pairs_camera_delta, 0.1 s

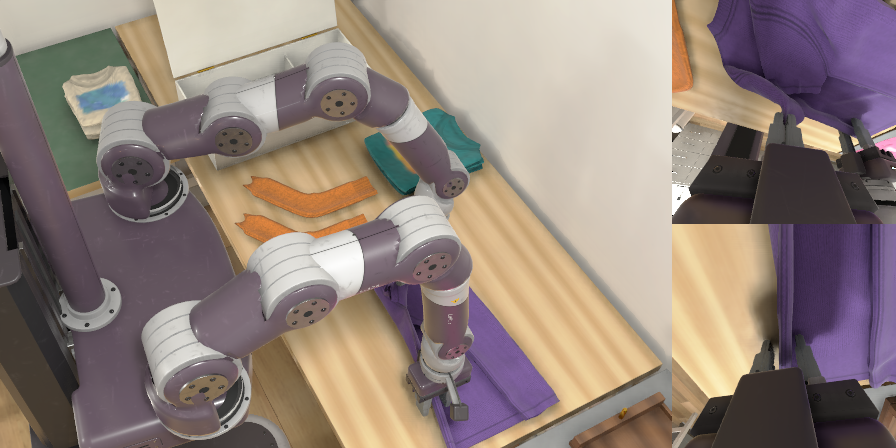R 167 304 1424, 0 63 78, 91 -33 26, 32. L 117 91 1479, -27 77 58, 66 59 -47, 5. Base. Camera 1313, 0 -63 -78

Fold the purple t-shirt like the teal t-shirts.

R: position x=+3 y=-1 z=+1 grip=-6 | L: position x=+0 y=+0 z=+0 grip=+2 | base forward=+0 left=+0 turn_left=+0.0
